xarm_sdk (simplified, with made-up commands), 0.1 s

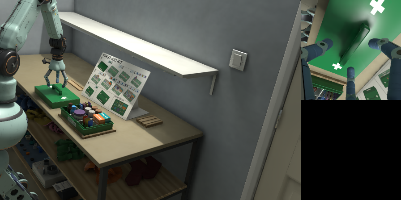R 348 248 95, -1 0 -100, 100 0 -1, 75, tips 0 -46 146, 39 23 146, -40 23 146. Base. Camera -406 -1406 779, 63 68 -38, 77 -63 14
arm.set_servo_cartesian([348.3, 248.5, 94.8, -179.6, 0.0, 89.8])
arm.set_gripper_position(451)
arm.move_thumb(0.0, -45.8, 146.2)
arm.move_index(39.2, 22.7, 146.4)
arm.move_middle(-39.9, 22.7, 146.3)
base.move(0.0, 0.0, 0.0)

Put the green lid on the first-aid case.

arm.set_servo_cartesian([347.3, 248.5, 77.6, -179.8, -0.3, 89.5])
arm.set_gripper_position(454)
arm.move_thumb(0.0, -46.1, 146.2)
arm.move_index(39.6, 22.8, 146.4)
arm.move_middle(-40.3, 22.7, 146.3)
base.move(0.0, 0.1, 0.0)
